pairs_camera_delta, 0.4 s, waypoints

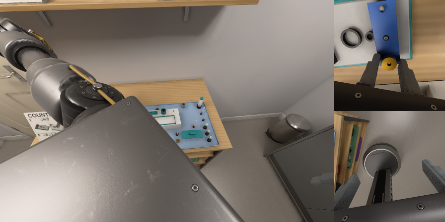R 409 211 268, 0 59 81, 62 63 -46, 110. L -454 -3 829, 0 59 81, 97 19 -14, 33. Base. Head 52 54. Camera 733, 0 -59 -81

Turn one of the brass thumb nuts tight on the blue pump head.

R: position x=+0 y=+0 z=+0 | L: position x=-1 y=-1 z=+0 rotation rx=+0.0 ry=-32.2 rz=-44.3 | base forward=+0 left=+0 turn_left=+0.0 | head pan=-0.1 tilt=+0.0
